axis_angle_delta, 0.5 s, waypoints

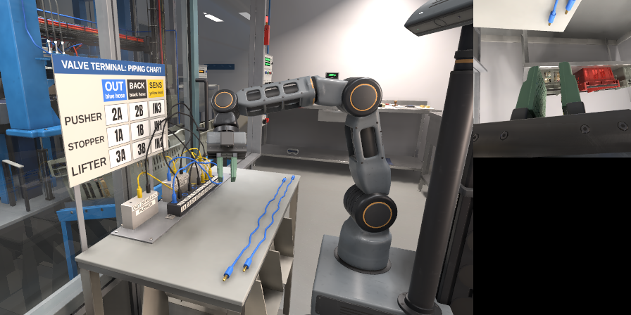R 397 240 185, -25 54 -80, -91 -42 0, 19. Base. Camera 139 861 408, 34 -90 -26, -93 -36 1

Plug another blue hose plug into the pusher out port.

position: -4.7 5.3 -12.5; rotation: 0.68 0.16 -0.71 31.9
